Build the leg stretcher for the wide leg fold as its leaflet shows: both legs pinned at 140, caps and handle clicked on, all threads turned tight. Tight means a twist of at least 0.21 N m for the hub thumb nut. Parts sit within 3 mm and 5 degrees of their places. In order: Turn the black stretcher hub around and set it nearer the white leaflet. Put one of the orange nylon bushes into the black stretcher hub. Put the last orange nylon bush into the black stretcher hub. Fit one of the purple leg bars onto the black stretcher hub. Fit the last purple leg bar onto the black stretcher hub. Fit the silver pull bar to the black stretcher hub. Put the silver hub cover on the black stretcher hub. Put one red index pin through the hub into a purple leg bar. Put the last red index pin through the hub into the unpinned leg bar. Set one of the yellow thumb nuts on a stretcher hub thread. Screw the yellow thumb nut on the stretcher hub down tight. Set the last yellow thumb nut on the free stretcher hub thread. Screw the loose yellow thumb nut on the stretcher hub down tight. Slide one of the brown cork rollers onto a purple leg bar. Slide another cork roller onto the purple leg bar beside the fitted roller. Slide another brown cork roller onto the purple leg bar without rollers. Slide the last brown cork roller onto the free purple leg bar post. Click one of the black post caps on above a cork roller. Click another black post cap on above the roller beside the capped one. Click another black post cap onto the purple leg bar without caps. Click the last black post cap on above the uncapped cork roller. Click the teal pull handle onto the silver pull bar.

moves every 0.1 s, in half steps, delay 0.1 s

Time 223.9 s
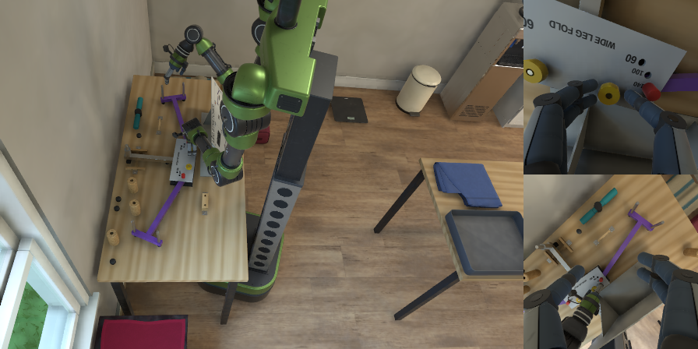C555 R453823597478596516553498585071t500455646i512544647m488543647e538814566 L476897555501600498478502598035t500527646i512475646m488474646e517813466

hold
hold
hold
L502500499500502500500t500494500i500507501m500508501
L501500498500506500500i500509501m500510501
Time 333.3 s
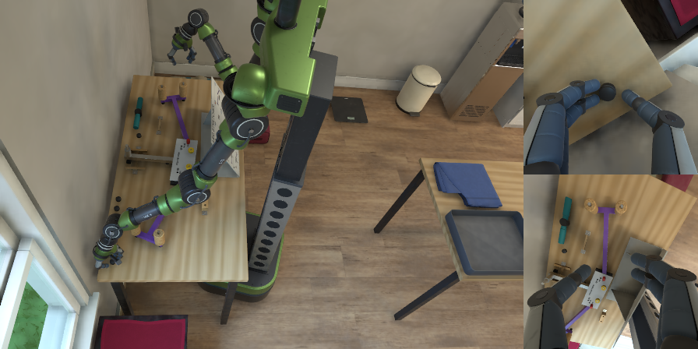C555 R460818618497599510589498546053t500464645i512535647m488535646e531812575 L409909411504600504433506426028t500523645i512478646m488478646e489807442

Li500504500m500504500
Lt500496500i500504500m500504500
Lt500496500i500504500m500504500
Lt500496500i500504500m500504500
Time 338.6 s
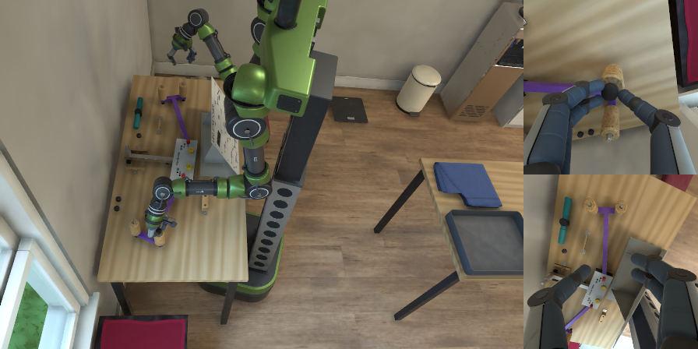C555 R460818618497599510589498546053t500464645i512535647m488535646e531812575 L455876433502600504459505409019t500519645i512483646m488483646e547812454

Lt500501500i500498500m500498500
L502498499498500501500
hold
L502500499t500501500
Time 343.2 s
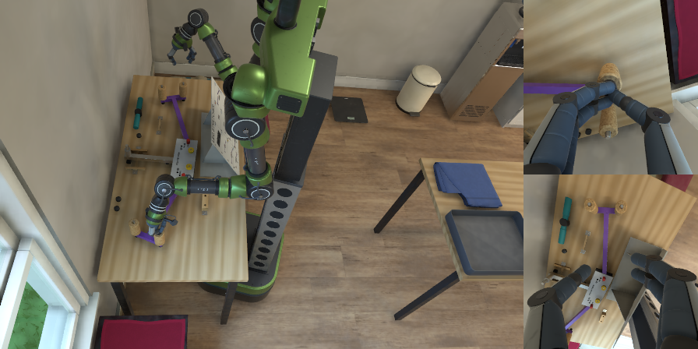C555 R460818618497599510589498546053t500464645i512535647m488535646e530812575 L455876432500600500459500409000t500507644i512494645m488494645e548812453

Lt500502501
Li500499500
R501498498 Lt500505500i500494500m500494500
L502498499t500514500i500486500m500486500
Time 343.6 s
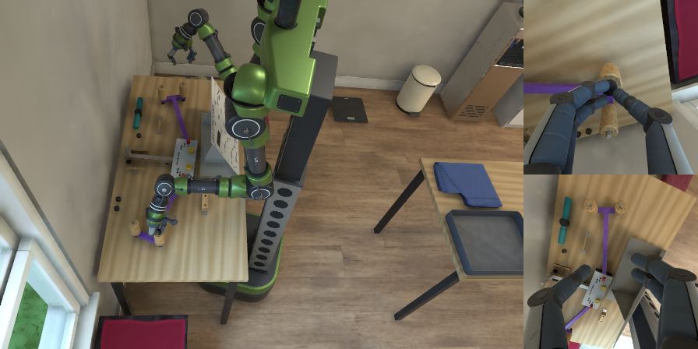C555 R460818618497599510589498546053t500464645i512535647m488535646e531812575 L455876433500600500459500409005t500512646i512489647m488490646e548812453

L502494499t500516500i500485500m500484500
L504488499
L502480499i500494500
L502468499
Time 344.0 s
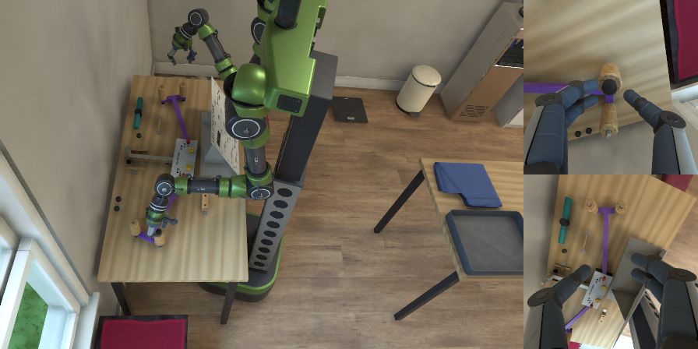C555 R460818618497599510589498546053t500464645i512535647m488535646e530812575 L455875433500600500459500409035t500527646i512475647m488475647e548812453

L502460499
L502462499
L502472499
L502484499
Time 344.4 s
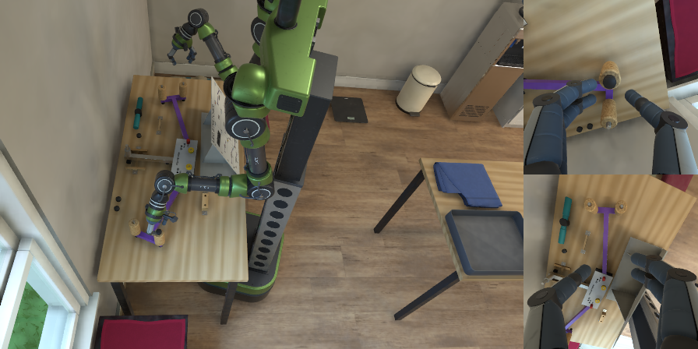C555 R460818618497599510589498546053t500464645i512535647m488535646e530812575 L455869433500600500459500409038t500528646i512473647m488473647e549811453

hold
hold
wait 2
B501496500
B503487500
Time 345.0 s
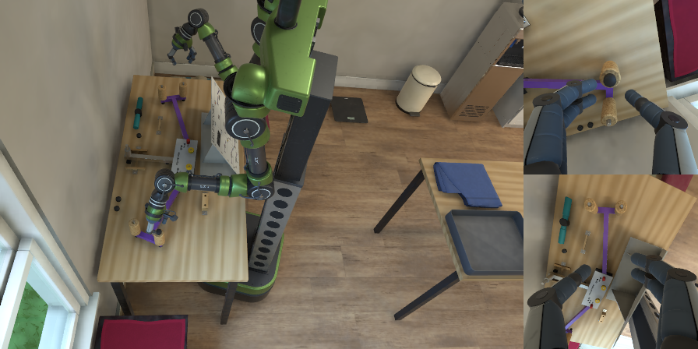C555 R460818618497599510589498546053t500464645i512535647m488535646e530812575 L455868433500600500459500409038t500528646i512473647m488473647e549811453

L502498499 B507474500
B510462500
B513452500
B514444499
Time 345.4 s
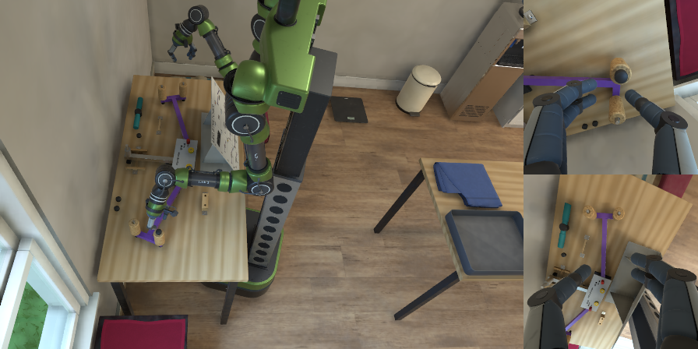C555 R460817626497599511589498546053t500464645i512535647m488535646e530812584 L455868440500600501459501409038t500528646i512473647m488473647e548811463

B516439499
B516438500
B516439500
B515443500
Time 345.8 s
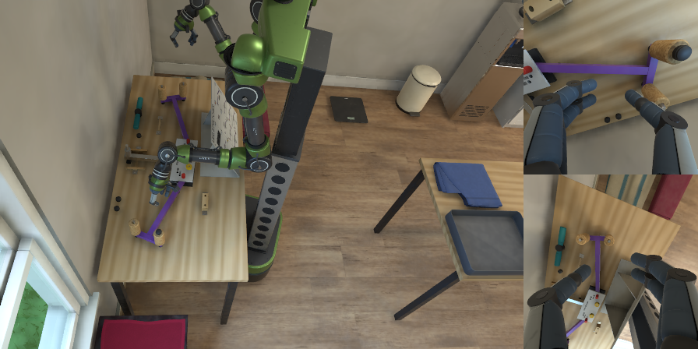C555 R459818654497599510589498546053t500464645i512535647m488535646e529812609 L453867468500600500459500409038t500528646i512473647m488473647e547811488

B513449500
B511458500
B508468500
B505480500
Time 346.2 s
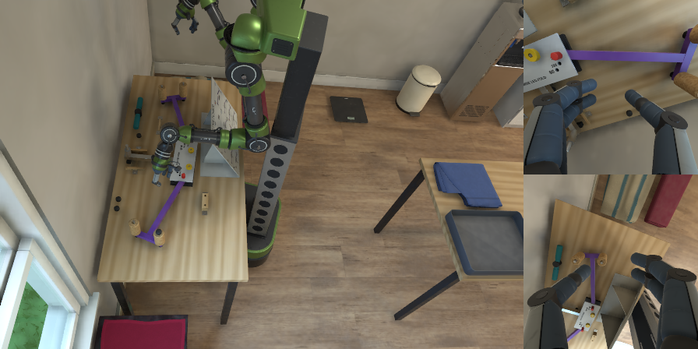C555 R458818676497599510589498546053t500464645i512535647m488535646e528812632 L453867490500600500459500409038t500528646i512473647m488473647e546811510

B502491500
hold
hold
hold
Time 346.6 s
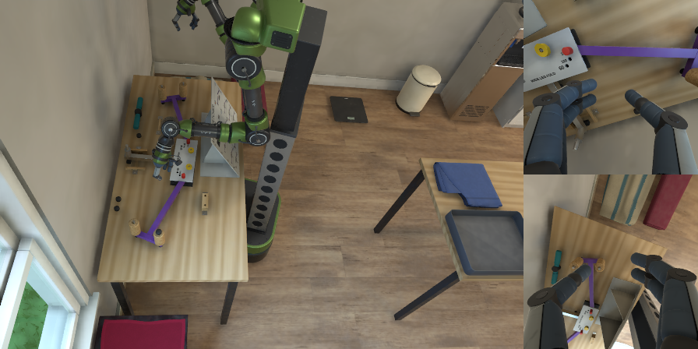C555 R458818681497599510589498546053t500464645i512535647m488535646e528812637 L452867495500600500459500409038t500528646i512473647m488473647e546811516

hold
hold
hold
hold
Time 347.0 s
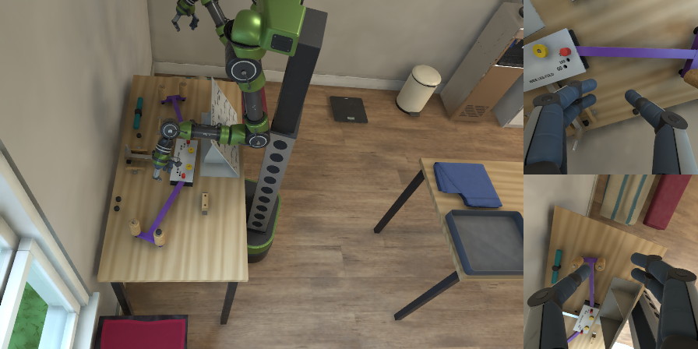C555 R458818680497599510589498546053t500464645i512535647m488535646e528812637 L452868494500600500459500409038t500528646i512473647m488473647e546811516

hold
hold
L483510492502500501500t500505500i500495500m500495500
L460522491t500508500i500492500m500492500
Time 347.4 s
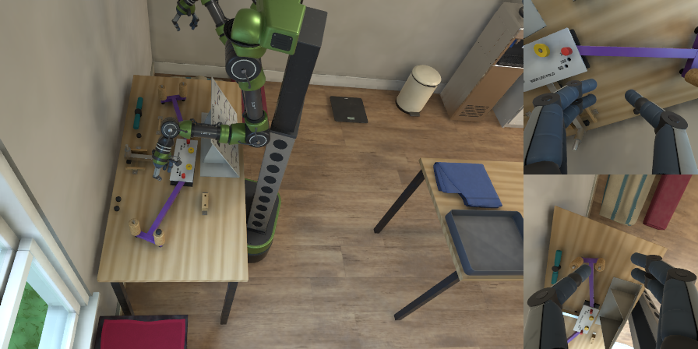C555 R458818681497599510589498546053t500464645i512535647m488535646e528812637 L452867495500600500459500409038t500528646i512473647m488473647e546811516

L427540486506500505500
L403554480506500507500
L378568475509500508500
L363578471509500508500
